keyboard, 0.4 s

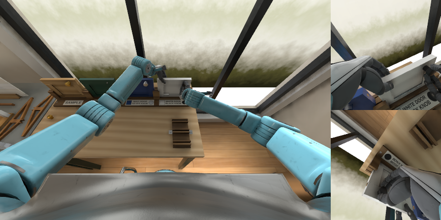R 115 468 496, 1 0 100, -24 97 0, 19, tips 15 30 124, 23 63 125, 7 64 124. L -7 461 532, 42 91 0, 0 0 -100, 13, tips 15 -33 124, 24 -60 125, 6 -61 125. Base. Head 0 56. Camera 631, 0 83 56, 100 0 0

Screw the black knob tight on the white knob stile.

R> r1 j42 x15 thumb 1 -2 1 L> x13
